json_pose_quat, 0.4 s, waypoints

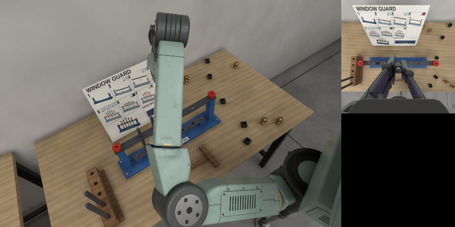R 713 -17 416, 40 -14 -91, -34 -94 -1, 12. Base. Camera 350 318 874, 43 -42 -80, -78 -62 -9
{"arm": {"position": [0.713, -0.017, 0.416], "rotation": [0.034, 0.961, -0.170, 0.214], "gripper": 0.012}, "base": [0.000, 0.000, 0.000]}

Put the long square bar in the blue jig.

{"arm": {"position": [0.714, -0.017, 0.306], "rotation": [0.039, 0.962, -0.169, 0.210], "gripper": 0.000}}
